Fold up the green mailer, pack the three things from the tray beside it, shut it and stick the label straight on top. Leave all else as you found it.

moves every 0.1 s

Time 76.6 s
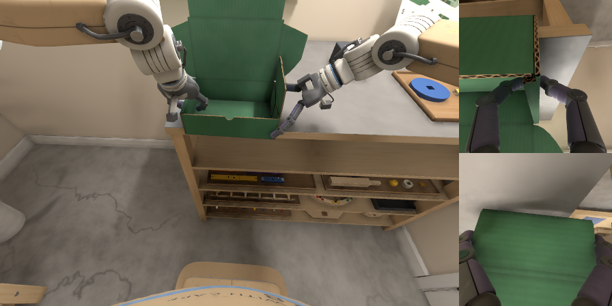C553 R529591357429569511492508401126t500407634i500589636e598530294 L471590361503588547400500507018t500511646i500476645e423515304 E503552

Rt500502502i500496503
hold
Ri500497502
Rt500503502 Lt500495498i500501500
Ri500497502 L501500498t500492497i500507499
L501501498t500488494i500513496
Lt500488495i500511497
Ri500497502 Lt500509501i500501503
L502500498t500512501
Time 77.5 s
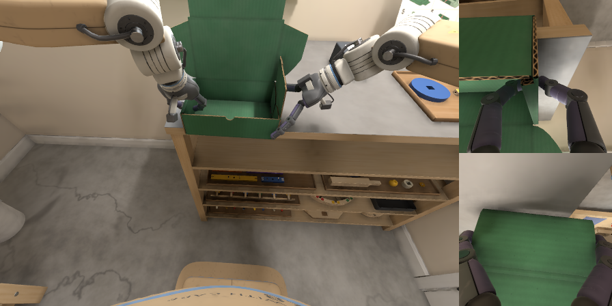C553 R529591357429569511492508401126t500408634i500590636e599530294 L472590361503588547400500507012t500513646i500485645e423515304 E503552

Lt500512501
hold
Lt500499500
Lt500496500
hold
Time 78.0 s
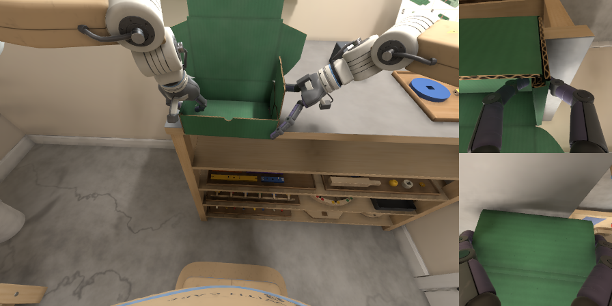C553 R529591357429569511492508401126t500408634i500590636e598530294 L472590361504588547400500507019t500518646i500483647e423515304 E503552

hold
L498498499
hold
L498499498
L499499498
hold
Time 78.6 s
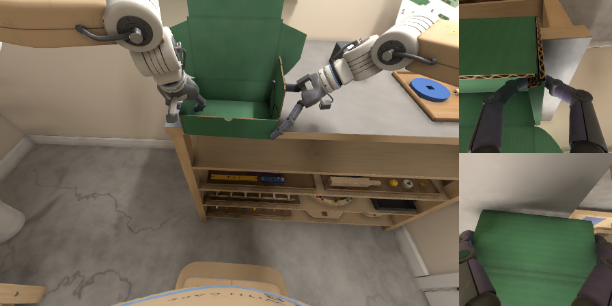C553 R529591357429569511492508401126t500408634i500590636e598530294 L471590360503588547400500507017t500517646i500483647e423515304 E503552

L500498499500500502500t500495500i500506500
L501496499500500507500
L502495499500500509500t500495500i500506500e527491498
L502497498500500508500t500499500i500506500e524491497
L501498498500500503500t500499499i500506499
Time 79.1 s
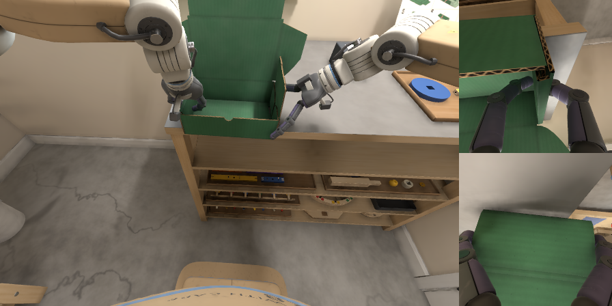C553 R529591357429569511492508401126t500408634i500590636e598530294 L472590361494588547401490507008t500514647i500489647e431512303 E503552

L499498499500500495500t500498499i500502499
L497498499500500490500t500488495i500513493
L497499499499500487500t500478490i500525485
L498499499499500486500t500473485i500535477
L498499499499500485500
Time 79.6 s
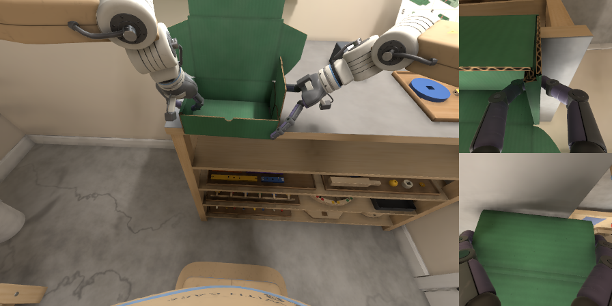C553 R529591357429569511492508401126t500408634i500590636e599530294 L471590361509588546400506507003t500512646i500492646e420514303 E503552

L498499499499500485500t500475487
L499499499499500486500t500476487
L499498499499500486500i500535477
L499498499499500486500
L499498498499500490500
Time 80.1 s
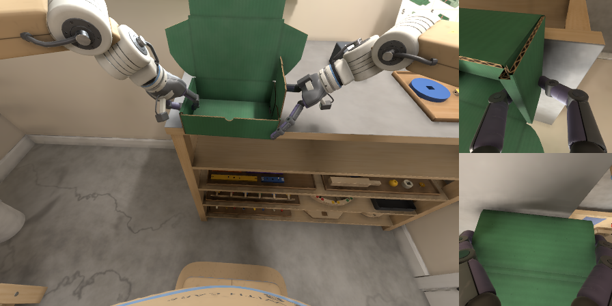C553 R529591357429569511492508401126t500407634i500590636e599530294 L471590361531584545405531506003t500510645i500491647e404520301 E503552

L500498498500500495500
Lt500478488i500536475
L501499499500500499500
Ri500497501
hold
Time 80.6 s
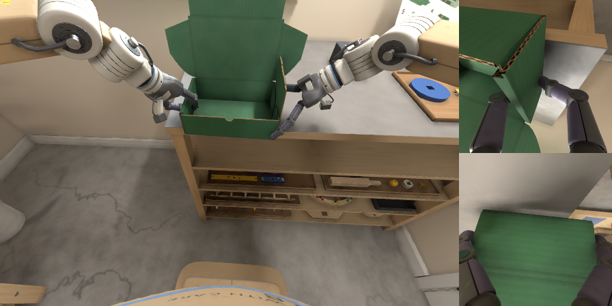C553 R529591357429569511492508401126t500408634i500590636e599530294 L471590361534583544407535507003t500510644i500491647e402522300 E503552

hold
L501500499500500503500t500481491i500534478
L502502499501500508500t500485494i500528484
L502501499501500510500t500488496i500524487
L502501498501500511500t500490497i500521489
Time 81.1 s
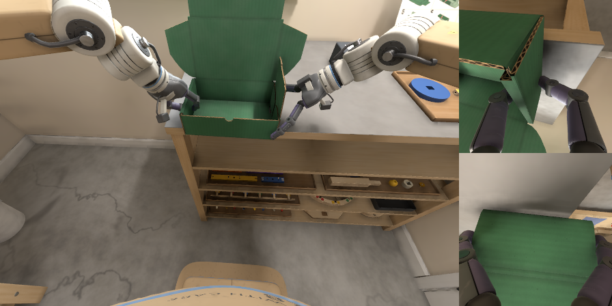C553 R529591357429569511492508401126t500407634i500590635e599530294 L471590361526585545404525507004t500511645i500491647e406520302 E503552

L502501498501499512500t500491497i500518491
L502501499501499513500t500492497i500516492
L501501499500500512500t500492497i500515492
L501501499500500510500t500493497i500514493
L500501499501500509500i500513494
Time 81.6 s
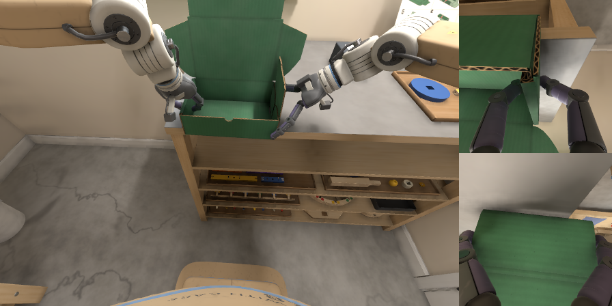C553 R529591357429569511492508401126t500407634i500590635e598530294 L472590361509588546400506507004t500513646i500492646e419516304 E503552

L500501499501500508500t500493498i500512495
Li500511495
hold
Li500510495
hold
Li500510496
hold
Rt500502502i500498502 Lt500490496i500513494
Rt500501501i500499501 Lt500483492i500524487
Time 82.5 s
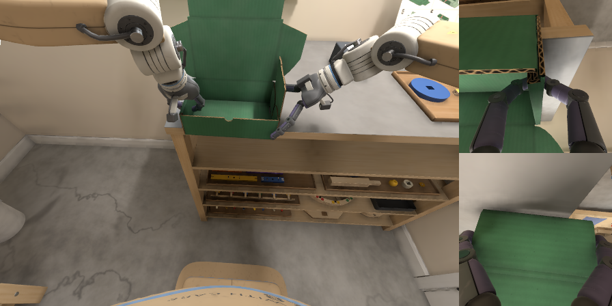C553 R529591357429569511492508401126t500407634i500591635e598530294 L472590361504588547400501507004t500513646i500492646e423515304 E503552

Rt500499499i500501499 Lt500475486i500534477
Rt500497497i500503498 Li500534477
Rt500497497i500504498
L499500498t500476487
hold
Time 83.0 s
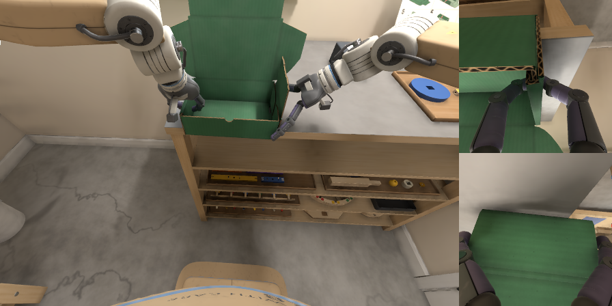C553 R529591357429569511492508401126t500403631i500595633e598530294 L472590361504588547400501507003t500512645i500492646e423515304 E503552

hold
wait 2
R501499498
R509499497
R518498497
R526495496499501497500
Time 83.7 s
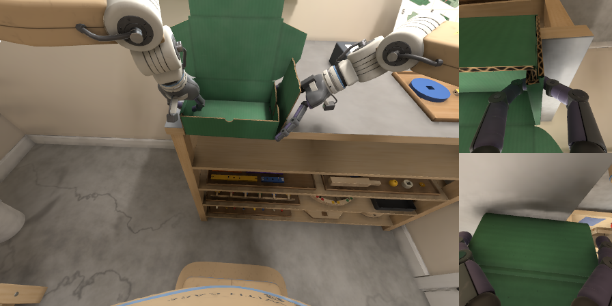C553 R533591356429569511492508401126t500403631i500595633e601530293 L472590361504588547400501507003t500512645i500492646e423515304 E503552

R531493495497503494500 L499500499
R534491494495504491500
R534489494494504490500
R522492496495503493500i500501499
R508496497
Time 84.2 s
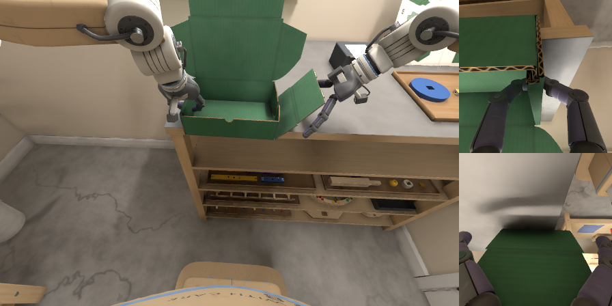C553 R549587355439579509487501401126t500403631i500595633e603522290 L472590361504588547400501507003t500512645i500492646e423515304 E503552

hold
R499499499500500499500i500502499
R499499499
R502497497500500500500t500506505i500493505 Lt500478489i500531481
R515489491497503504500t500512509i500488508 L499499499t500482492i500526485
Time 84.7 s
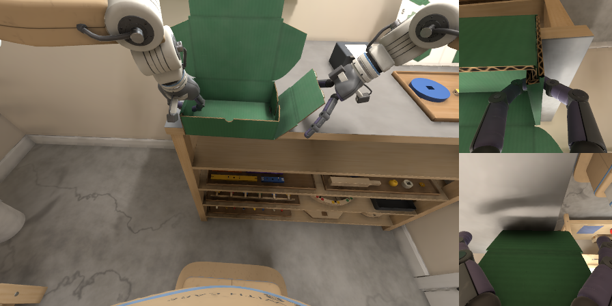C553 R550587354440579509486501401126t500405632i500595633e603522290 L472590361504588547400501507003t500512645i500492646e423515304 E503552

R529479484494507508500t500512509 L499498499t500485493i500523488
R532472481491509508500t500511508i500488508 L500498499t500486494i500520490
R526467482490509508500t500510507i500487508 Lt500488495i500518491
R515461484490510506500t500510506i500487506 Lt500489496i500517492
R504458487489511504500t500510503i500486503 Li500515493
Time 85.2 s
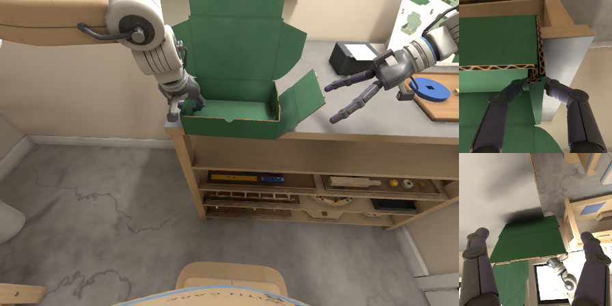C553 R563572346431572508472484406126t500423645i500576646e615518281 L472590361504588547400500507004t500512646i500492646e423514304 E503552

R493457491489512502500t500509501i500488501 Lt500490496
R484459494488512501500i500488500 Li500514493
R475465498489511501500t500504500i500488500
R466471501490511501500t500509500i500488500 Li500514494
R459481505491510501500t500509500i500488500 Lt500491496
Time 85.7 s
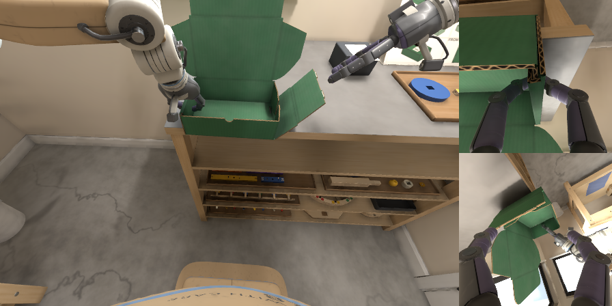C553 R554553345431572509453465419104t500435646i500556647e610509281 L472590361504588547400500507004t500512646i500492646e423515304 E503552

R454489509491509501500t500509500i500488500 Li500513494
R453495511492509502500t500508500i500488500
R452499511493509503500t500508500i500488500
R455506512494511504500t500508500i500488500
R457514514495513504500t500509500i500495500
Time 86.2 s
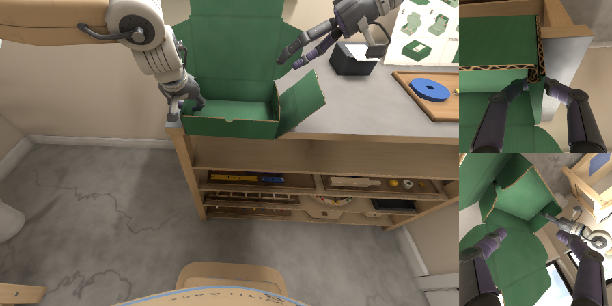C553 R530552351430571511441452435072t500449646i500538647e596511290 L472590361504588547400500507005t500512646i500491646e424514304 E503552

R459519515495513505500t500509500i500495500
R460520515496513505500t500509500
R459521515496514505500t500509500
R459520515496514505500t500501500i500497500
R460520515496514505500t500504499i500491498
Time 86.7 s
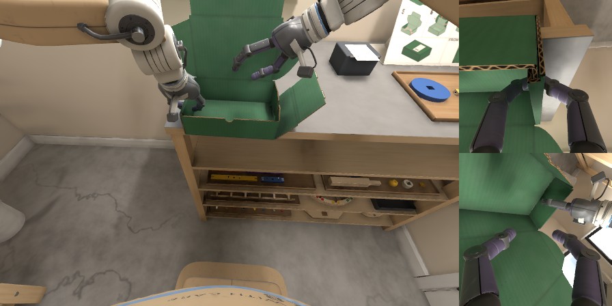C553 R508562360428566521432441456055t500462646i500533647e585523297 L472590361504588547400500507005t500512646i500491646e424514304 E503552

R460520515496514505500t500501500i500498500
R461520515497513504500t500506499i500495499
R463519514499512502500t500504500i500504501
R467517512502510499500
R472515510505508496500
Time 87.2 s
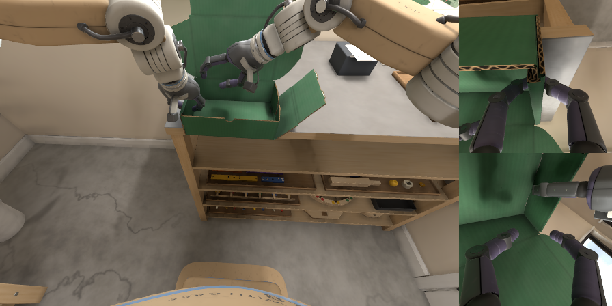C553 R488573368431564533428436474048t500466646i500531647e569530300 L472590361504588547400500507005t500512646i500491646e424514304 E503552

R476513508508506492500
R481510506510505490500i500501500
R491504503507503493500
R498501500503501497500
hold
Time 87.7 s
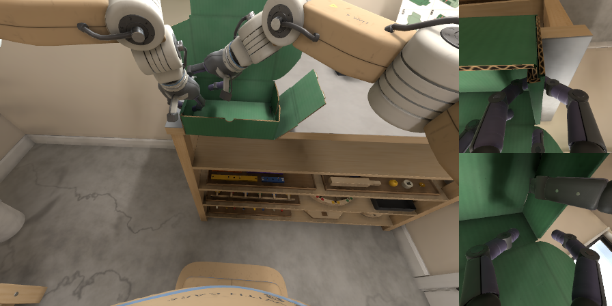C553 R480578372441568545419448473049t500467646i500533647e557531298 L472590361504588547400500507005t500512646i500491646e424514304 E503552

hold
hold
hold
R502498497
R503499496 L502499498
R503499497
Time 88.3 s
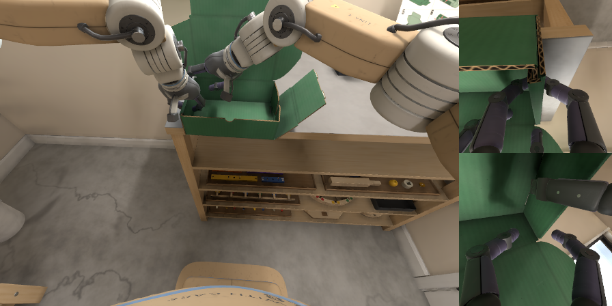C553 R480578372441568545419448473049t500467646i500533647e558531299 L472590360504588547400500507005t500512646i500492646e424514304 E503552

hold
hold
hold
R501502497501500500500
R501506498
R502508498
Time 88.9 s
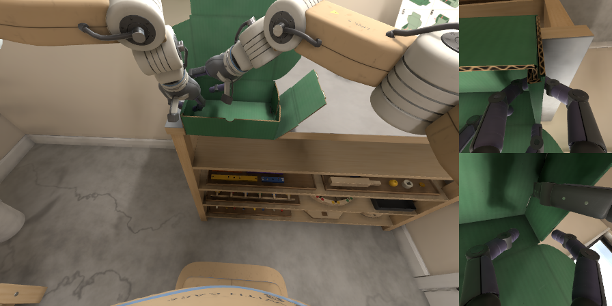C553 R480580372441567545419448472049t500467646i500533647e559532299 L472590360504588547400500507005t500513646i500492646e424514304 E503552

R503508498
R504508498
R504509498500500500500
R503510497
R503511497i500493500
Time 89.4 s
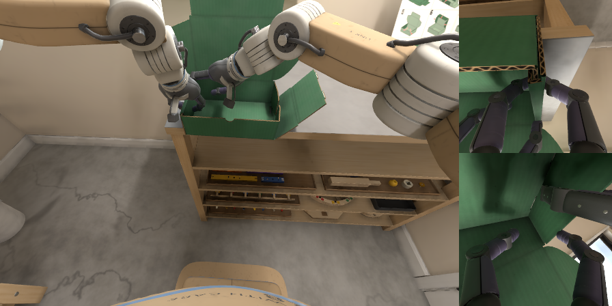C553 R482582372440566546420446472058t500467646i500541646e562535300 L472590361504588547400500507005t500513646i500492646e424515304 E503552

R502512496i500490500
R501512496i500486500e496501500
Ri500483500
R500511496i500481500
Ri500478499
Ri500476499
